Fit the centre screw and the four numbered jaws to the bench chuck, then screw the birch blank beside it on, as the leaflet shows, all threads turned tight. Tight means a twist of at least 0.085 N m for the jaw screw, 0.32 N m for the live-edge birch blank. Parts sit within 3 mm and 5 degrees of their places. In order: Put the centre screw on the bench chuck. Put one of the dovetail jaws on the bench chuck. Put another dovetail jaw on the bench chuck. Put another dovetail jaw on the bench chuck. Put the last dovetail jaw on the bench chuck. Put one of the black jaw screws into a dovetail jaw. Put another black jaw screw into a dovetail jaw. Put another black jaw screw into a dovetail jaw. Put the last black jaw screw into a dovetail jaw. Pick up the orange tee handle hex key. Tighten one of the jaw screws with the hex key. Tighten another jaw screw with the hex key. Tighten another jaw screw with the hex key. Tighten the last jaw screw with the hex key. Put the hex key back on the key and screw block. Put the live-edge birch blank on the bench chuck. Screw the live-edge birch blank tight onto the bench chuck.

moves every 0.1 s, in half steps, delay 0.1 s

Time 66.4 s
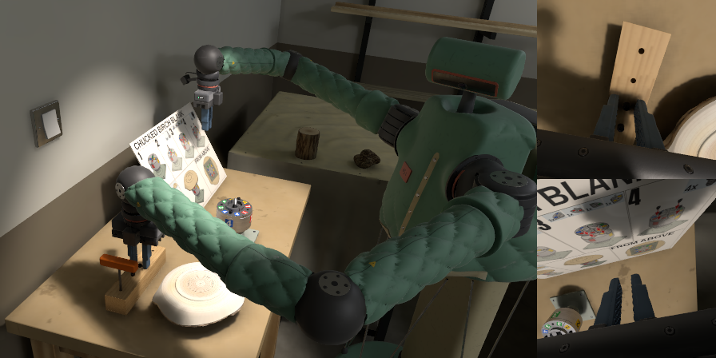C527 R460624586500600500524500597014e532587689 L436670467500600500597500478022e537620389

hold
hold
hold
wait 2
L504492499
L504484501
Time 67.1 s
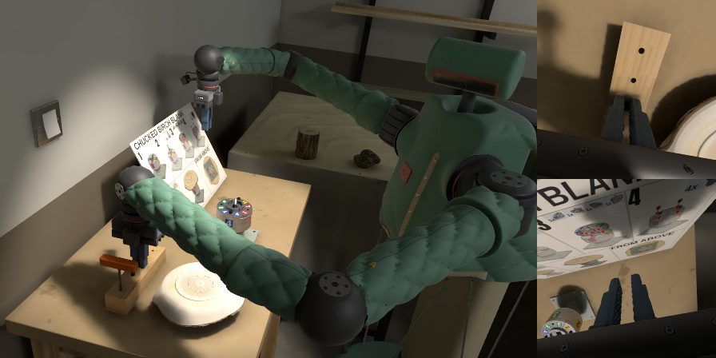C527 R460624586500600500524500597014e532588689 L436670467500600501597500478009e537620389

L506474503500498500500e490488512
L509462508498492500500
L521452522498480500500
L536448539500466500500
L551444556500452500500
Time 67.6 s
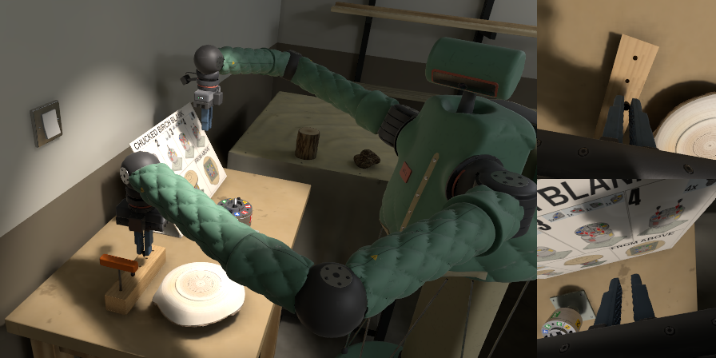C527 R460624586500600500524500597014e532588689 L439661471500600499599500488009e537615389

L561444570500440500500
L566452577500434500500e484484522
L567456579502430500500
L569460579502430500500
L571466582502428498500
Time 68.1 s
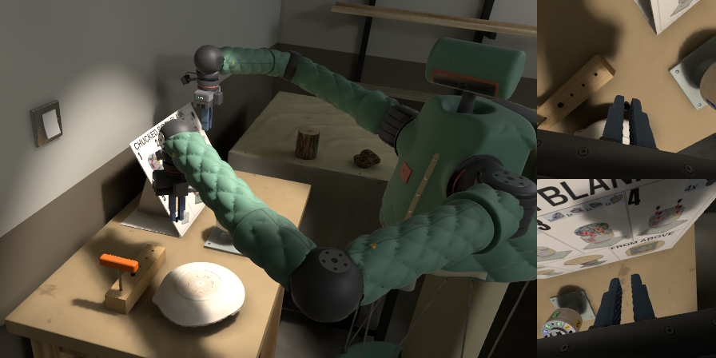C527 R460624586500600500524500597014e532588689 L456648491499600499588501547009e535610392

L573470584500426498500
L573476584500428498500e472492542
L568488577500432500500
L561498568502438500500
L544510548502454500500
